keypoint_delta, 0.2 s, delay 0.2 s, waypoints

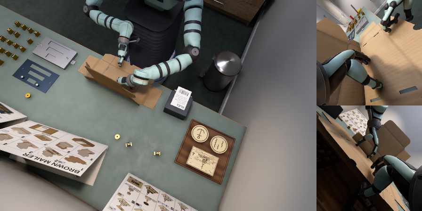R -129 1025 630, -10 88 -46, -18 -47 -86, 31, tips 13 9 91, 13 69 91, 5 36 62. L -106 1007 481, -1 100 -1, 97 1 -22, 66, tips 13 1 105, 18 -79 105, 4 -77 105. Base. Camera 1022, 8 93 35, 100 -8 0

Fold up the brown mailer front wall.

R495483490502503504501500496t500500500i500500500m500500499 L502516498495500504504500503t501496500i500500500m500492502 B499499500
